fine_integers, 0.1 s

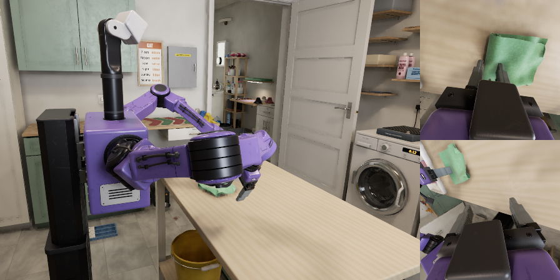R 418 -148 970, -6 57 -82, 9 -81 -57, 85. L 463 161 871, 0 0 -100, 14 -99 0, 32. Base. Camera -8 -959 1357, 37 90 -24, 93 -37 2
41759,-14796,96953,-25282,-1363,409,8454,46307,16144,87076,-31299,-2263,12,3162,0,0,0

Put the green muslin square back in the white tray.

41760,-14800,96952,-25279,-1362,409,8454,46215,16251,86079,-31299,-2250,28,3162,-1,-6,5
